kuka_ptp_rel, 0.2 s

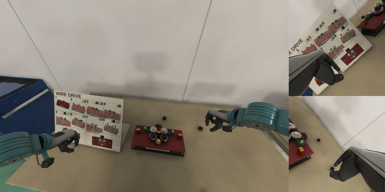R joints 49 89 -60 129 50 -53 54, 409 -370 163, 0 0 -100, 100 0 0, 9, tips 15 30 125, 16 64 126, 6 43 74. L joints 64 80 -83 130 43 -48 48, 401 293 117, 0 1 -100, -95 30 0, 4, tips 15 -33 124, 16 -59 126, 7 -44 64. Torso joints 379. Base. Camera 131 -9 599, 79 -9 -61, -11 -99 0

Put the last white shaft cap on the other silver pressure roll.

R: PTP_REL {A1 0.02, A2 0.04, A3 0.02, A4 0.08, A5 0.01, A6 -0.04, A7 0.04}
L: PTP_REL {A1 0.82, A2 -6.10, A3 1.23, A4 2.34, A5 -0.40, A6 -5.28, A7 0.69}
L: GRIP(0.0)
L: SET_middle({middle_x 0.1, middle_y -1.1, middle_z -1.2})
